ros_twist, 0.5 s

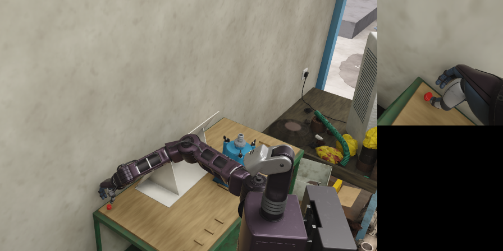R 613 -392 69, 2 -2 -100, 83 -56 3, 28, tips 13 19 104, 20 60 105, 5 59 105, -9 33 55, -18 33 50. Base. Camera 270 825 1238, 2 -84 -54, -100 -6 5

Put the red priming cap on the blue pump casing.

twist: {linear: {x: -0.001, y: -0.007, z: -0.068}, angular: {x: 0.00, y: 0.00, z: 0.00}}
gripper: {position: 0.029}
thumb: {thumb_x: 0.000, thumb_y: 0.000, thumb_z: 0.000}
index: {index_x: 0.000, index_y: 0.000, index_z: 0.000}
middle: {middle_x: 0.000, middle_y: 0.000, middle_z: 0.000}
ring: {ring_x: 0.000, ring_y: 0.000, ring_z: 0.000}
little: {little_x: 0.000, little_y: 0.000, little_z: 0.000}
cmd_vel: {linear: {x: 0.000, y: 0.000}, angular: {z: 0.000}}
